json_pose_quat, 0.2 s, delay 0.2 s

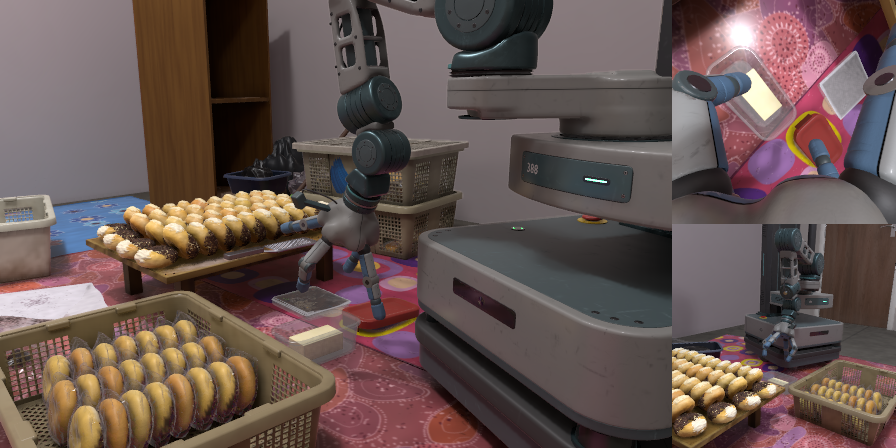R 348 -342 152, 21 -43 -88, -87 -49 3, 101, tips 0 -60 157, 124 0 139, 0 60 157, -124 0 138. Camera 658 589 476, -32 -92 -23, -94 33 -1
{"arm": {"position": [0.348, -0.342, 0.152], "rotation": [0.137, 0.837, -0.488, 0.205], "gripper": 0.101, "thumb": [0.000, -0.060, 0.157], "index": [0.124, 0.000, 0.139], "middle": [0.000, 0.060, 0.157], "ring": [-0.124, 0.000, 0.138]}}

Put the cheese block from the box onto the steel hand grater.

{"arm": {"position": [0.369, -0.326, 0.152], "rotation": [0.155, 0.787, -0.556, 0.219]}}
